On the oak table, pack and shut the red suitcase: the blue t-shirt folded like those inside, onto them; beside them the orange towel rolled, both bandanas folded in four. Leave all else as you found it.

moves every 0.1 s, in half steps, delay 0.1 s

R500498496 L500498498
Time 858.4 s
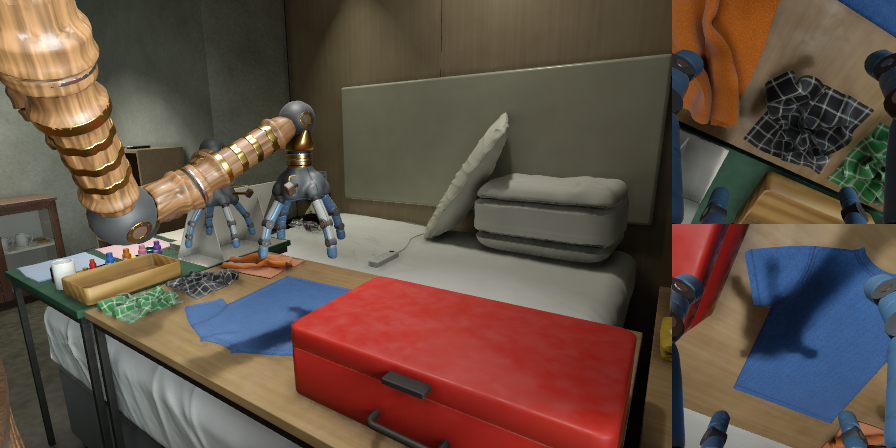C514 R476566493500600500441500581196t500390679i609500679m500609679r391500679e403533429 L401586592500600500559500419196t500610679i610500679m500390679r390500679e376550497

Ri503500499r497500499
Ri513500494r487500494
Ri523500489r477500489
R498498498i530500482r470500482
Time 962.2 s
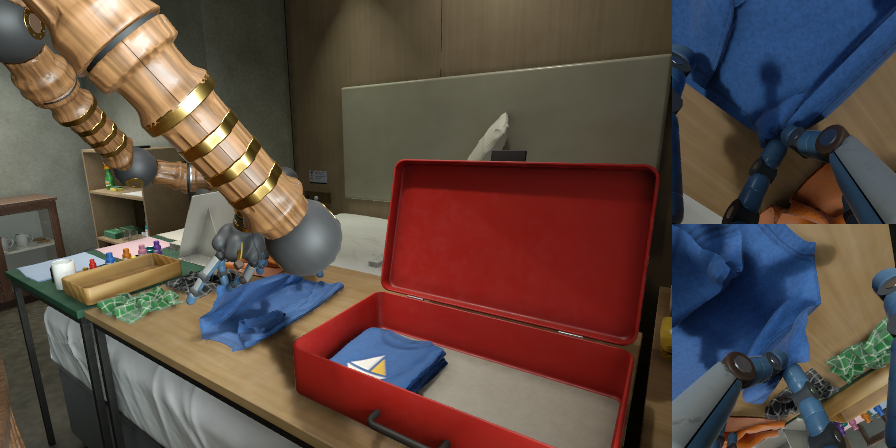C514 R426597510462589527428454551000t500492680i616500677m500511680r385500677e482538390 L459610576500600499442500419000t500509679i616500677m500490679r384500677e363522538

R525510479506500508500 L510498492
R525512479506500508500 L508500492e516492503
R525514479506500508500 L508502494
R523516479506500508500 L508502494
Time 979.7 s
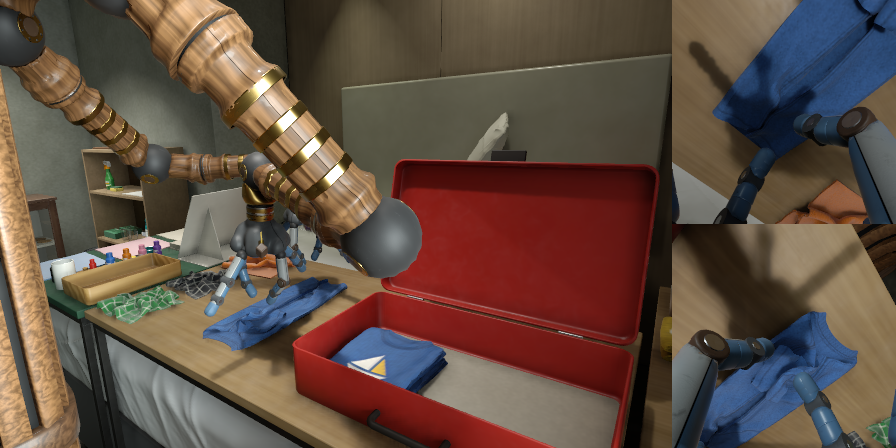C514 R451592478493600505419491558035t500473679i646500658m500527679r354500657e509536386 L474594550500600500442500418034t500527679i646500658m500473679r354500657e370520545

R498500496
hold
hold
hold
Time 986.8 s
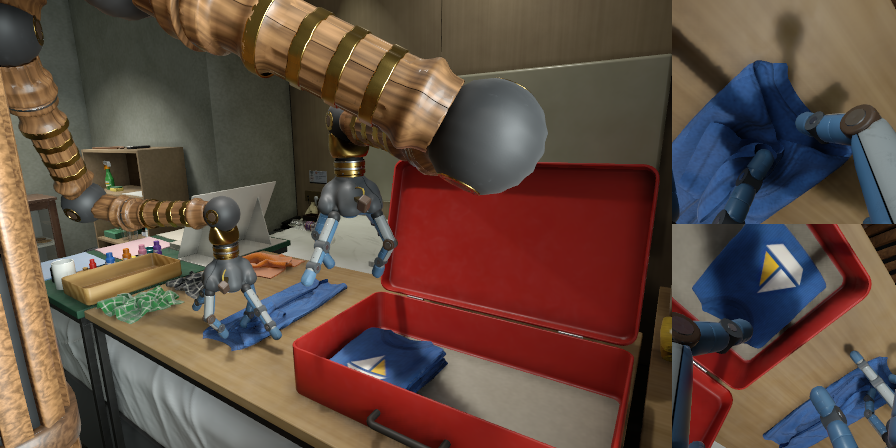C514 R503568452500600500419500558090t500445679i646500658m500555678r354500657e530503352 L430617490500600500440500420040t500530679i646500658m500470679r354500657e332542525

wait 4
L498502498
hold
L498502500
L496504500m500498501
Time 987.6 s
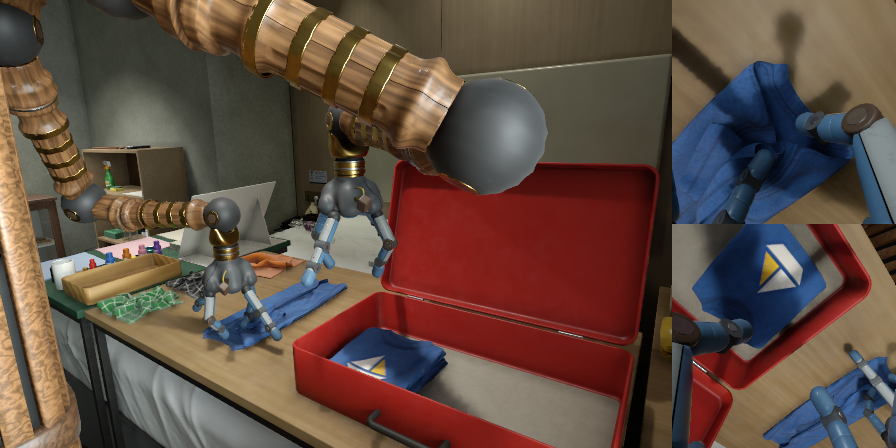C514 R503568452500600500419500558090t500445679i646500658m500555678r354500657e530503352 L430618490500600501440501420039t500530679i646500658m500471678r354500657e332542525

hold
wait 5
L498504498502500498500m499497501
L496506498504500496500
L496506498504500496500m500497502
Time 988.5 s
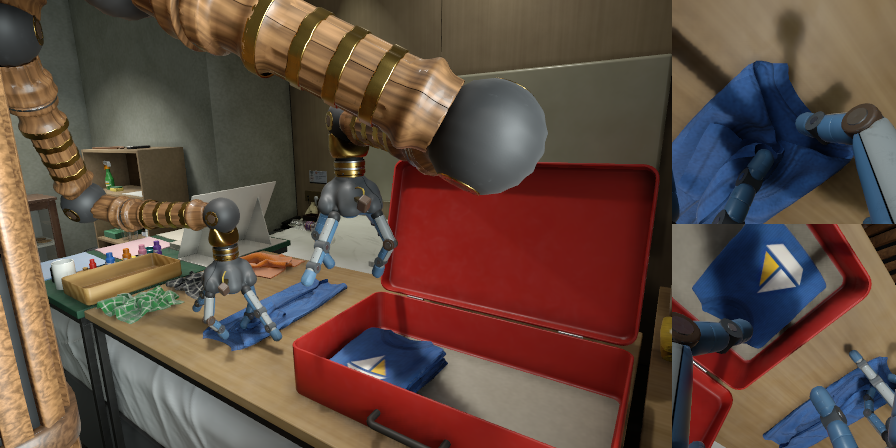C514 R503568452500600500419500558090t500445679i646500658m500555678r354500657e530503352 L430618490502600502440503420039t500530679i646500658m500471678r354500657e332542525

L496506498504500496500
L496506498504500496500
L494504498504500496500t500498499m500502499r501500501
Lt500495498i496500504m500507497r507500506
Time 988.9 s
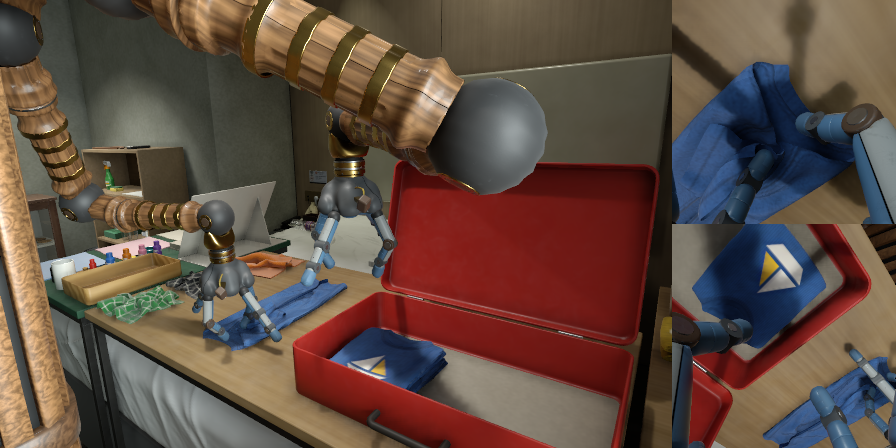C514 R503568452500600500419500558090t500445679i646500658m500555678r354500657e530503352 L430618490505600506440508420039t500530678i646500658m500471678r354500657e330542525

Li492500507
L498504500i491500507r508500506
Li492500507m500502500r508500506
Li494500504m500500501r508500506
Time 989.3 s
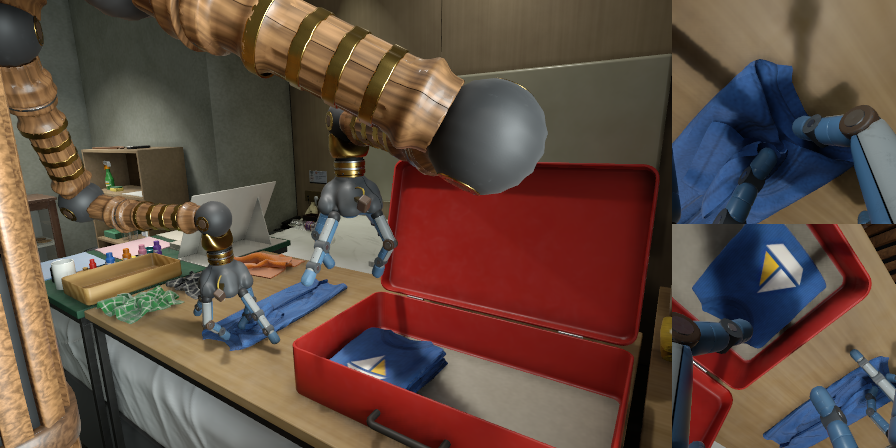C514 R503568452500600500419500558090t500445679i646500658m500555678r354500657e530503352 L430619490505600507440509420029t500525677i637500665m500477675r362500664e330542525

Lt500501501i494500504m500498502r508500505
Lt500502501i497500502m500497501r505500503
Lm500497501r500500499
Lt500502501i503500498m500497502r495500497
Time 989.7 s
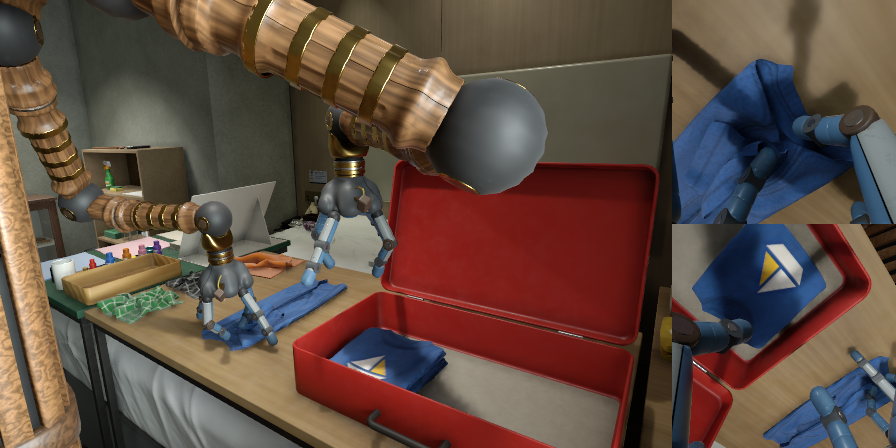C514 R503568452500600500419500558090t500445679i646500658m500555678r354500657e530503352 L430619490505600507440508420031t500526677i632500669m500476676r371500670e330542525

Lt500500501i505500496m500499501r492500495
L498504500t500495498i503500498m500506498r496500498
L500504502t500490495i497500502m500513494r504500503
L502504504t500489494i492500505m500516492r508500505
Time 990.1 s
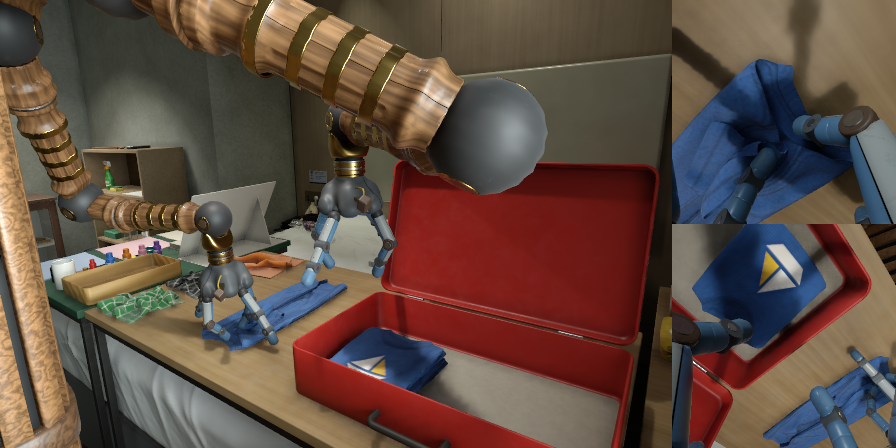C514 R503568452500600500419500558090t500445679i646500658m500555678r354500657e530503352 L430619490505600507440508420025t500523676i635500666m500478675r364500666e331542525

L502502502t500492496i492500505r508500505
L500500502i492500505m500506497r508500505
L500500504t500498500i492500505r508500505
L502502504t500498500i492500504m500502500r507500504
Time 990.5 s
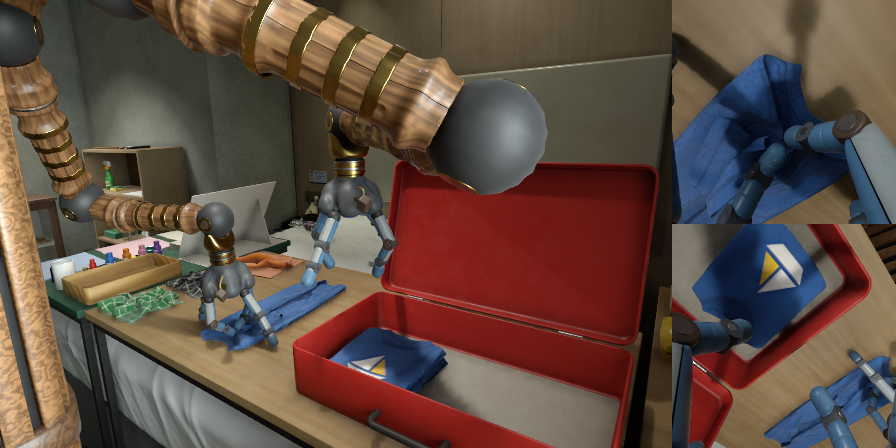C514 R503568452500600500419500558090t500445679i646500658m500555678r354500657e530503352 L431619491505600506440508420003t500513671i625500672m500491669r374500672e331542525

L502502504t500498500m500503500
L502502504t500497500i496500501m500504500r503500501
L500504504t500495499i496500501m500505499r503500501
L500504504t500493499m500506499r503500501
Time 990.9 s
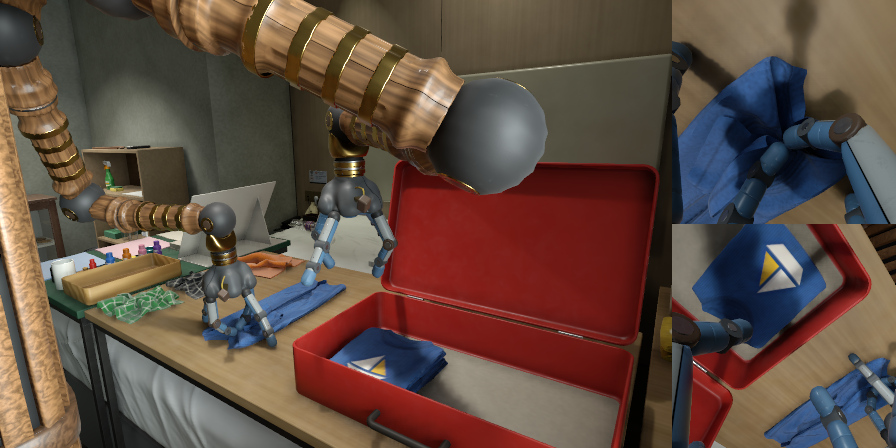C514 R503568452500600500419500558090t500445679i646500658m500555678r354500657e530503352 L432620492505600506440508420000t500512673i618500676m500494669r381500676e331542525

L502502504t500492498m500507498r503500501
L502504504m500508497
L502506504t500492497m500510496
L500506504
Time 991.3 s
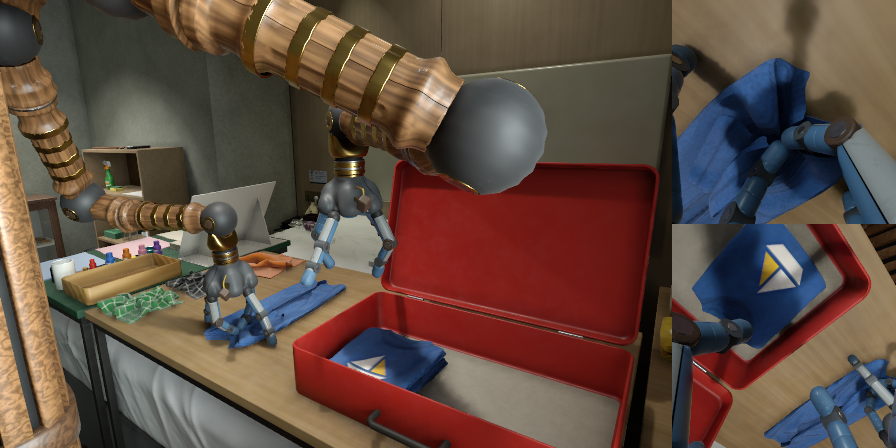C514 R502568452500600500419500558090t500445679i646500658m500555678r354500657e530503352 L432620492505600506440508421000t500510674i615500677m500494672r384500677e332542525

hold
L498504502t500492496m500510494
hold
Lt500492495
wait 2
L498498502m500510494
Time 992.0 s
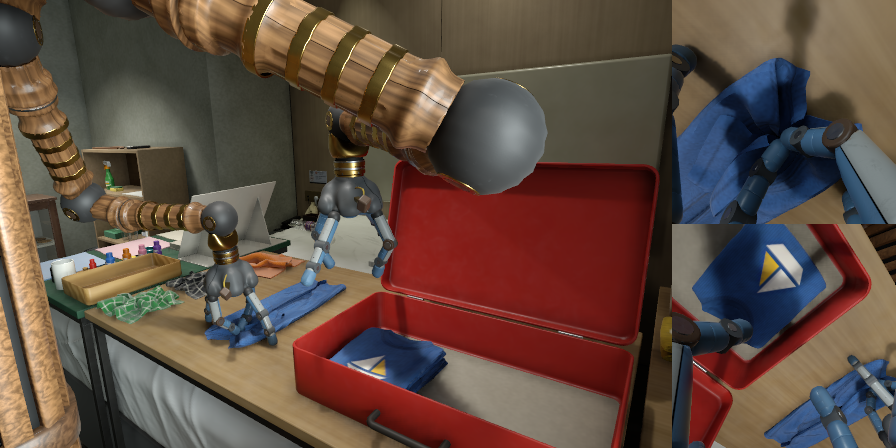C514 R503568452500600500419500558090t500445679i646500658m500555678r354500657e530503352 L433619492505600506440508421000t500509675i615500677m500494673r384500677e332542525

L500494504
L502488506
L502480504
L500474504
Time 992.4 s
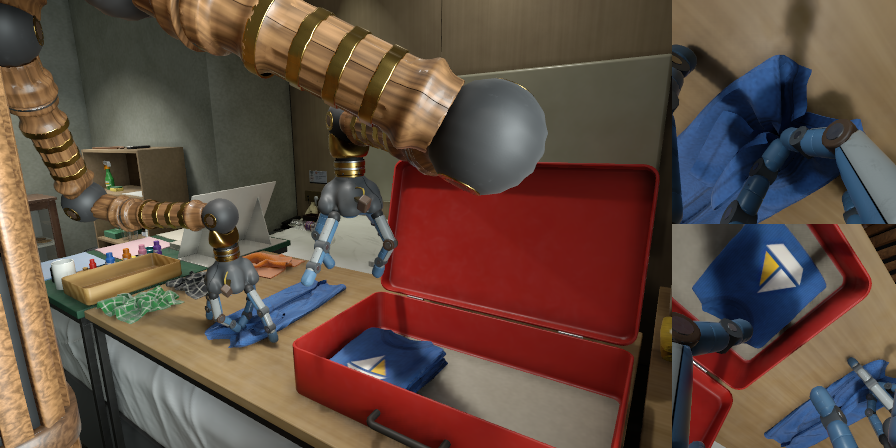C514 R503568452500600500419500558090t500445679i646500658m500555678r354500657e530503352 L433617493505600506440508421000t500509675i615500677m500495673r384500677e332542526

L500470504
L502468506t500492495
L502470506
L502474504
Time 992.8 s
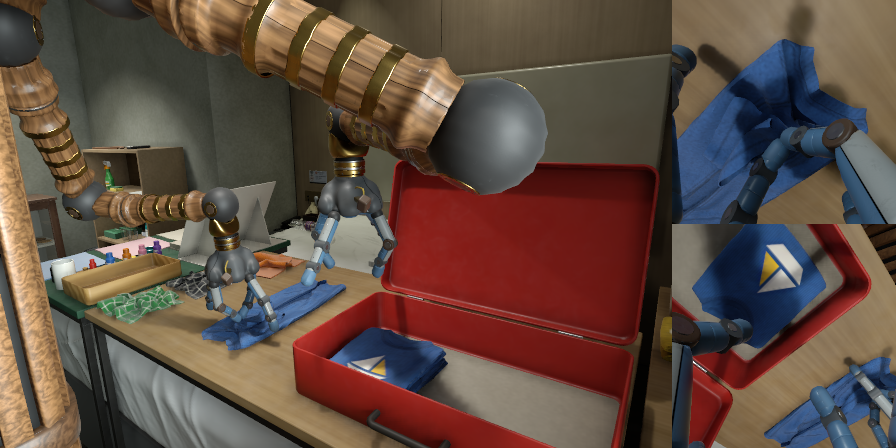C514 R503568452500600500419500558090t500445679i646500658m500555678r354500657e530503352 L434610495505600506440508420000t500509675i615500677m500495673r384500677e333541527

L502476504t500505504i531500481m500492506r470500481
Lt500502504m500494506
Lt500500503m500496505r478500484
L498498500t500496501m500502502
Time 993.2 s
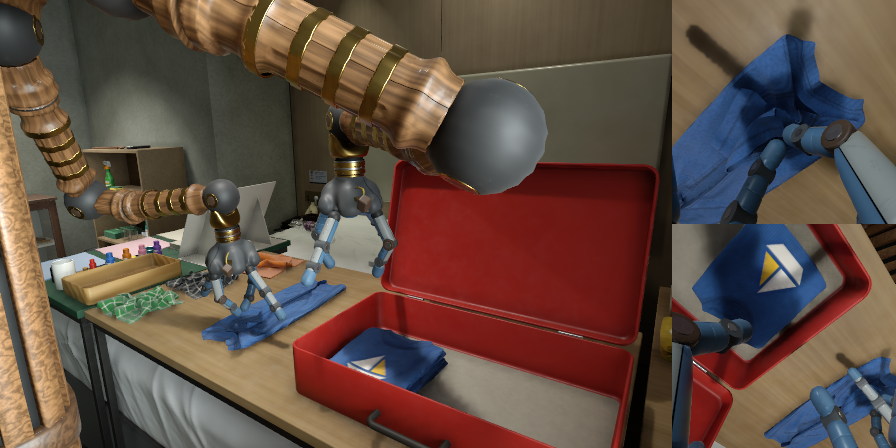C514 R503568452500600500419500558090t500445679i646500658m500555678r354500657e530503352 L434607495505600506440508420003t500511679i644500659m500489679r356500660e333541527

L498498500t500498500m500500501
L500498502t500508500m500492500
L502496508t500517501m500486499
L507490514498500500500t500518501m500482500
